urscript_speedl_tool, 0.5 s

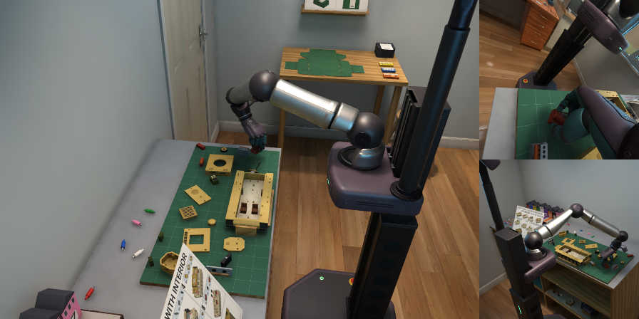R 78 936 1408, 0 100 0, 72 0 -69, 14, tips 15 26 124, 15 66 125, 7 44 63, -10 41 57, -22 41 52. Base. Camera 1010, 0 58 82, 100 0 0

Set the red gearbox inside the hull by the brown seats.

speedl(in_tool([-0.062, 0.054, -0.039, 0.00, -0.01, 0.71]), a=5)
rq_move(255)
set_thumb([0.000, 0.000, 0.000])
set_index([0.000, 0.000, 0.000])
set_middle([0.000, 0.002, -0.002])
set_ring([0.001, 0.003, -0.001])
set_little([0.000, 0.000, 0.000])
set_base([0.000, 0.000, 0.000])
